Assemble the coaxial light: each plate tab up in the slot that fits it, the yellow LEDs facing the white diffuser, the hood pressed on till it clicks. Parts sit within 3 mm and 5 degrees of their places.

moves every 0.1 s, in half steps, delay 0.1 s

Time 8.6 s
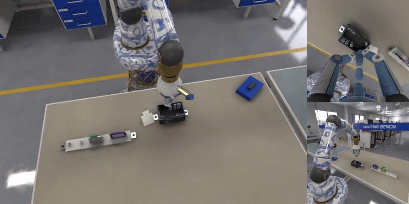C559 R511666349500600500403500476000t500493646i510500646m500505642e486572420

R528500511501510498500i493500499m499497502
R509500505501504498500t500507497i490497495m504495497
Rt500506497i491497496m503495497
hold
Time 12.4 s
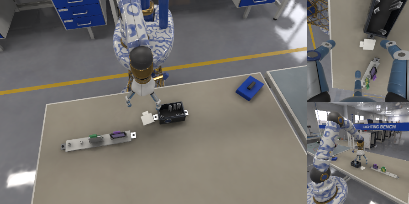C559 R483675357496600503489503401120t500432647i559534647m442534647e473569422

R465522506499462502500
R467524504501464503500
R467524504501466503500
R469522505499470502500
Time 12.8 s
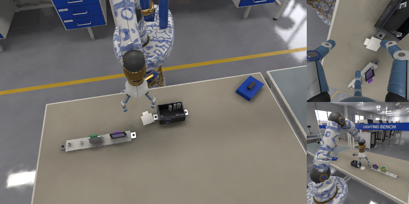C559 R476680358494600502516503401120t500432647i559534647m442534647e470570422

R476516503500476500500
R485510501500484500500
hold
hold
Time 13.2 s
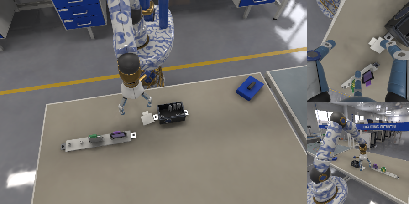C559 R472683358494600501531503405120t500432647i559534647m442534647e468570421

hold
R501520503
R506540502
R508552502499500502500
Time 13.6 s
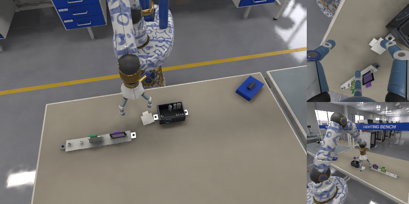C559 R472686359494600502531504405120t500432647i559534647m442534647e468571420

R506550502
R504542501
R500530500
R494518498
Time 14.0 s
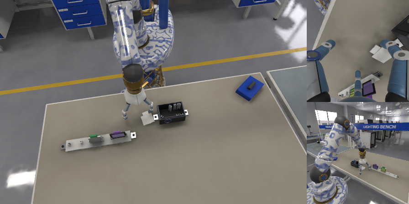C559 R473695358493600501531504405120t500432647i559534647m442534647e469574414

R488510498
R480504498
R473502498
R472502495i496499501
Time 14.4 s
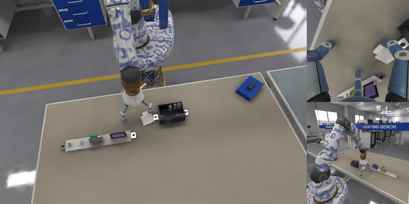C559 R470697358493600501531503405122t500432647i562535646m442534647e468575413

R473500493i495499501
R475496492
R481490494501498503500i495499501
R493476496500494500500i498499500
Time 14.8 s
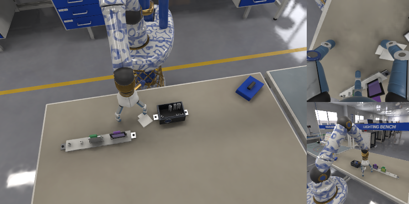C559 R465697357493600501531503405120t500432647i559534647m442534647e465576412

R505464497500488500500t500502500i498498500m501499500
R514460496499480497500t500508500i494496500m506496500
R519464492499470497500t500512500i490494500m509494500
R521464488499464496500t500510500i490494500m509495500
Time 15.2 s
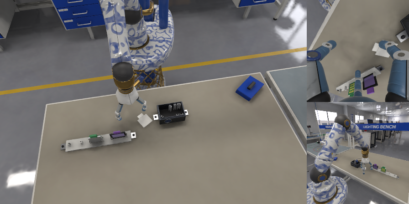C559 R466691356494600500539503408115t500434647i556532647m443533647e465573416

R521464486501462496500t500507500i490494500m509495500
R521462486501462496500t500504500i490494500m509495500
R521464486501462496500t500505500i490494497m510494500
R521464488502464494500t500506500i490494493m510494496
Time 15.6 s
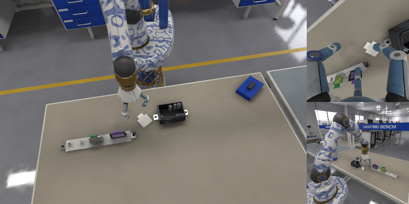C559 R471682353497600499565502424086t500446647i542524647m456526647e464572418

R521466488502466494500t500508500i490494489m510494492
R516472490501472496500t500510497i494497493m510494487
R513482494501480498500t500512492i496498494m504498494
R506490496501488498500t500512489i497498495m504498494
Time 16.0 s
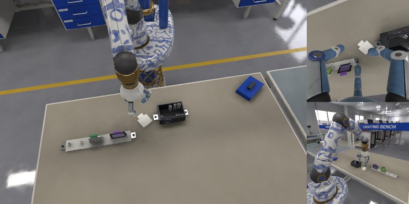C559 R475676351500600500581500441060t500456645i530518637m470518637e463571419

R501496498500496500500t500510491i499499499m501499499
Rt500509498i492495496m510494494
Rt500497503i499500499m501499498
Rt500498500
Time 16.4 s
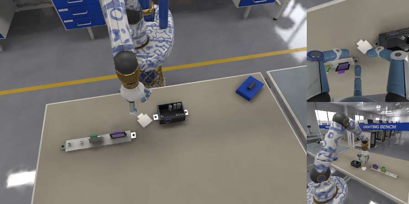C559 R475675350500600500582500443043t500469636i525514633m475514633e463571419

R499508502500502500500t500499495
R501522503500508500500
R501538503500514500500
R503554505500518500500i501500500
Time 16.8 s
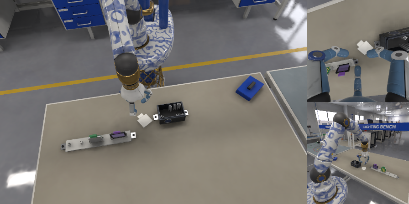C559 R475678351500600500580500440048t500468633i527516632m473516633e463572419

R502562507500522500500
R501564509500524500500
R502560507500522500500
R500552506500516500500
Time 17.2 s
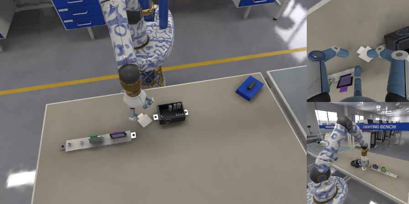C559 R476691352500600500570500428048t500468632i528516632m472516633e464575413

R501542504498512499500
R499532502
R499526502500502500500
R500524500
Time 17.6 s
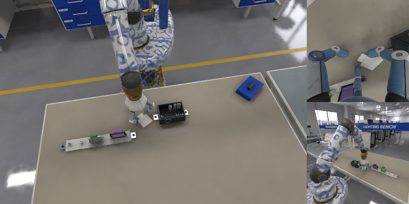C559 R476699353500600500565500424048t500468632i528516632m472516633e464578409

R500520500
R500510500
hold
Rt500500501m500501501
Ri500500501
Rt500504501i496498501m504498501
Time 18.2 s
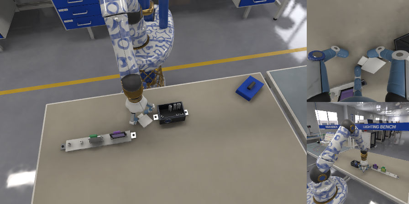C559 R476702353500600500565500424048t500468632i528516632m472515632e464580407

Rt500505501
hold
Ri496498500m504498500
Rt500505500i496498500m504498500
Ri496498500
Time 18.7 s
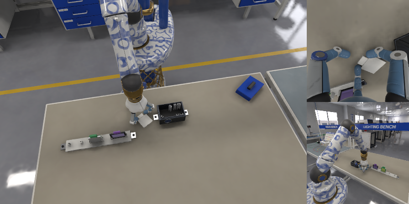C559 R476702353500600500565500424041t500472632i525514632m475514632e464580407

Ri496498501m504498501
Rt500503501i496498501
Ri496498501m504498501
Rt500503500i496498500
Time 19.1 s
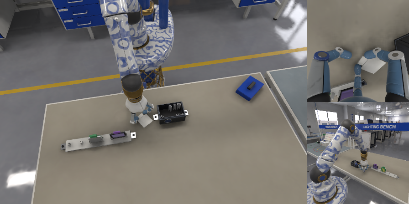C559 R476702353500600500565500424034t500476632i522513632m478512632e464580407

Rt500503500i496498500m504498500
Rt500503500i499500500m500501500
Rt500503500m500501500
Rt500503500i500501500
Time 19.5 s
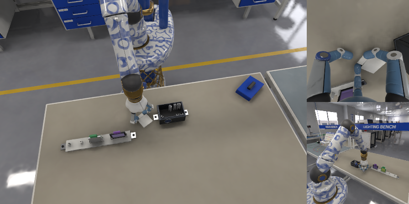C559 R476702353500600500565500424030t500479632i521512632m479512632e464580407

Rt500503500
Rt500503501m500500501
hold
Rt500503501i501500501
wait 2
Rt500503501
Rt500503500
hold
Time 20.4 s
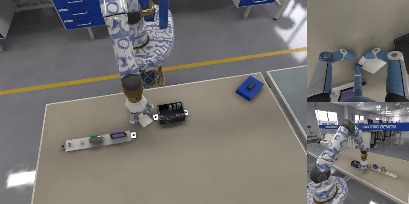C559 R476702353500600500565500424027t500484632i521512632m480512632e464580407

Rt500503500
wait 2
Rt500502501
Rt500502501
Rt500503501
hold
Rt500503501
